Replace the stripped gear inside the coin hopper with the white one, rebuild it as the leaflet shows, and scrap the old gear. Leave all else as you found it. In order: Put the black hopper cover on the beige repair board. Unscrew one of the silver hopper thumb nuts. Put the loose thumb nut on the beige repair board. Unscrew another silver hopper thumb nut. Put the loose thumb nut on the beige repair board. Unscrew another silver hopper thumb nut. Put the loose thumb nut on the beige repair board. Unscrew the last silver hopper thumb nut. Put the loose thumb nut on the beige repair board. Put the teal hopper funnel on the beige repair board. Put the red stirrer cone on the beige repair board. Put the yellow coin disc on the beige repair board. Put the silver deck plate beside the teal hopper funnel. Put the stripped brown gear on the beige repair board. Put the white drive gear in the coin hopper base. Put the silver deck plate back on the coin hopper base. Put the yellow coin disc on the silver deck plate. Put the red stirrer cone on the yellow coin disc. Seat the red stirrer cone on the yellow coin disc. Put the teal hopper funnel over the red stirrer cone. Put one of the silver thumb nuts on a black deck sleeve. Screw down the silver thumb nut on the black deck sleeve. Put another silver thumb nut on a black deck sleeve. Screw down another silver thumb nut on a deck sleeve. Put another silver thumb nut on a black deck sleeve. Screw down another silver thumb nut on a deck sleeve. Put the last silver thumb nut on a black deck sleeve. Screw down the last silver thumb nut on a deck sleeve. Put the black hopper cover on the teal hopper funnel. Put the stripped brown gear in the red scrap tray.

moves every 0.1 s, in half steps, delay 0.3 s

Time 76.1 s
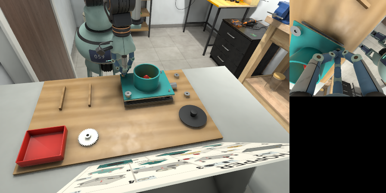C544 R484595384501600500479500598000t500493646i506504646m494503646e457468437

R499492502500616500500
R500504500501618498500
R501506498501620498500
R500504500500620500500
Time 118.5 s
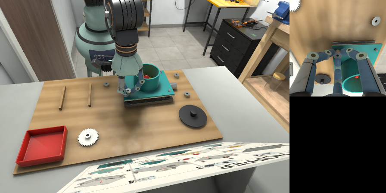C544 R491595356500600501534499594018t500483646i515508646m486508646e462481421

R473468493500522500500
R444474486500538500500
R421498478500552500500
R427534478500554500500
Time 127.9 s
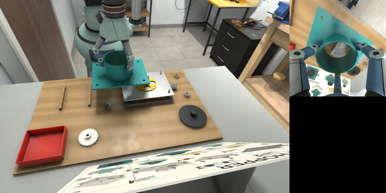C544 R476575368501600501598499522091t500445647i545526646m454526647e452467439

R391536479499502504500
R405560481
R435578487
R465586492
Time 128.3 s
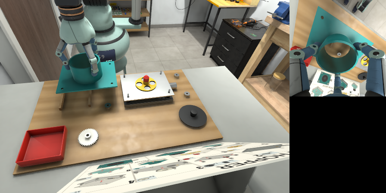C544 R452578364501600501598499522091t500445647i545526646m454526647e446467438

R486568497
R498540499t500513499i482490497m519490497
R501518503t500504500i494497500m506497500
Rt500499500i501501500m499501500
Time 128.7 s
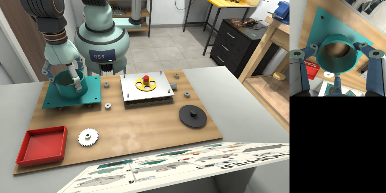C544 R440596362500600501598499521091t500445647i545526646m454526647e442473426

R500502500t500497500i503502500m497502500
Rt500495500i504502500m496502500
Rt500490500i510506500m491505500
Rt500494500i508505500m493504500
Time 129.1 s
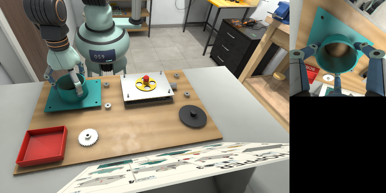C544 R440598362500600500598500521096t500442647i547527646m452527647e442474425

Rt500498500i504503500m496503500
hold
hold
hold
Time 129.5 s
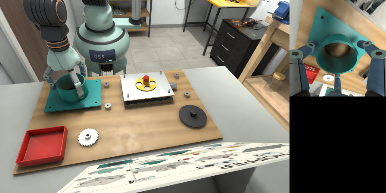C544 R440598362500600500598500521112t500436647i555532647m445532647e442474425

hold
R500472500
R502442501t500506500i495497500m505497500
R508414503t500512500i489494500m510494500
R520402504t500511500i489494500m510494500
R558420511t500507500i490494500m510494500
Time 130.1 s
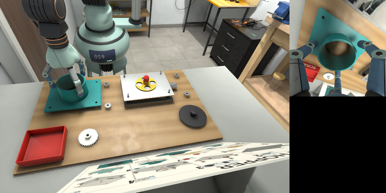C544 R440594362500600500598500521112t500436647i555532647m445532647e442473426

R596452517t500504500i490494500m510494500
R616478519t500504500i490494500m510494500
R620492521t500506500i490494500m510494500
R617498522t500511500i490494500m511494500
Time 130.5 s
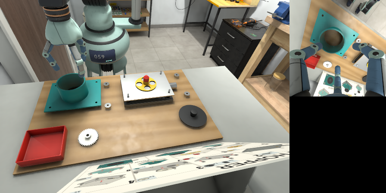C544 R452575364500600500598500521082t500449647i541524647m458524647e446466438

R619502523t500512500i490494500m511494500
R618504520t500512500i490494500m511494500
R620508521501500496500t500513500i496497500m505497500
R613522521t500512500i496497500m504498500
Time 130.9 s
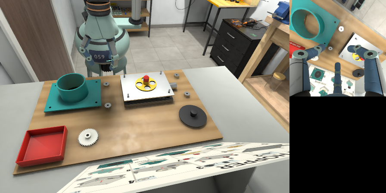C544 R478574369499600500598501521056t500460647i529517647m471517647e453466439

R601536519t500504499i493496498m507496498
R568550512t500503500i497499500m502499500
R534552505t500502500
R510534501
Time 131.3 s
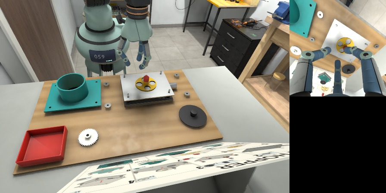C544 R502579373499600501598500521036t500473647i522512646m478512647e462470436

R502510501
Ri501500500
hold
R500504500
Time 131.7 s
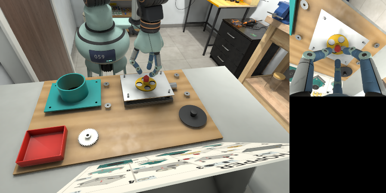C544 R507586374500600501598500521033t500475647i521512647m479512647e466473433

R500522500
R498538499
R498538499
R499526502
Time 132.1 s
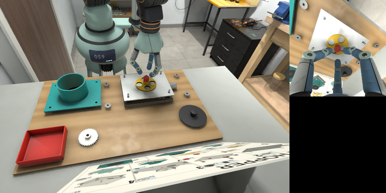C544 R507587374500600500598500521034t500475647i522512647m479512647e466473433

R499514502
hold
R500500500
Rt500505500i496498500m505497500
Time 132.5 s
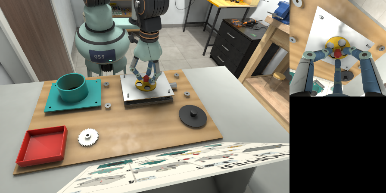C544 R506594374500600501598500521034t500475647i522512647m479512647e467475430

hold
Rt500506500i496498500m505497500
Rt500505500i496498500m505497500
Rt500505500i496498500m505497500
Rt500501500i496498500m501500500
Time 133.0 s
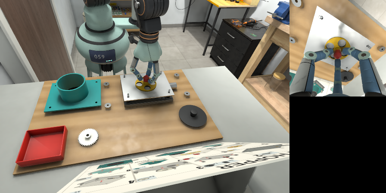C544 R506594374500600501598500521026t500480647i519511647m482510647e468476430

Ri496497500
Rt500507497i494496497m509495496
Rt500518491i482489488m522487486
Rt500523487i475486482m529483480
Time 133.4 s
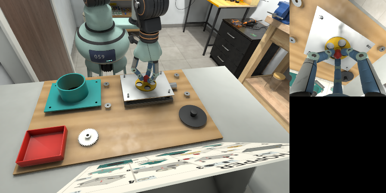C544 R506594374500600501598500521019t500483647i514508647m485509647e468476430

Rm527484481
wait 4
R500496500
R500492500
R500490500t500522488i475486482m528483480
R500488500t500525485i472484478m531481476
R500486500t500528483i469483475m534480472
R500490500t500526484i470484477m533480474
R500492500t500521489i477487484m526483481
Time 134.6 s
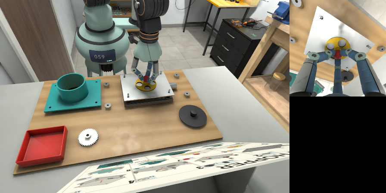C544 R506594374500600501598500521015t500484646i513508646m486508647e467475430

R500492500
R500490500
R500490500i476487484
hold
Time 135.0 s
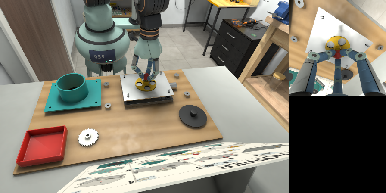C544 R506591374500600500598500521015t500485646i513508646m486508647e467474431

hold
R500500500
hold
R499498497
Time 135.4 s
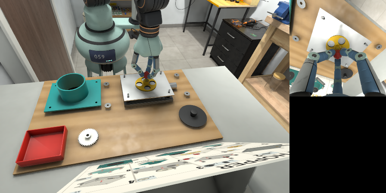C544 R506589374500600501598500521015t500484646i513507646m486508647e466474431

R496490482
R492480460
R487484430
R483496406
R480508394
R480520394t500522487i475487482m528482479
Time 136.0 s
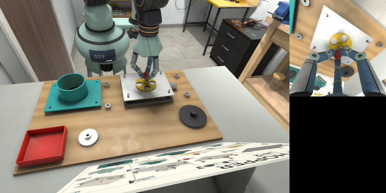C544 R505587370500600501598500521015t500484646i513507646m486508647e466475430

R483548410497498501500t500525485i472485479m531480476
R487574430t500528483i469483476m534479472
R493582458t500529482i468483474m535478470
R498576480
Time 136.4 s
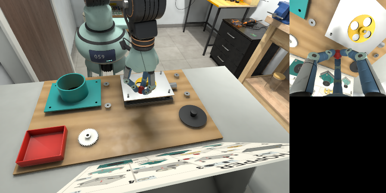C544 R501590346500600501598499521015t500484646i513508646m486508647e468489414

R500556494
R499534497t500522488i475486482m528482480
R500516500t500508497i491495496m511493495
Rt500499500i501500500m499500500
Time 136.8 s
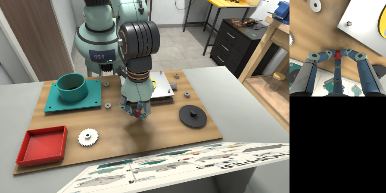C544 R499606338500600501598500522015t500485646i513508646m486508647e470500406

Rt500497500i502502500m498501500
Rt500496499i504502499m496502499
R500500500t500492499i507504500m493504499
Rt500493500
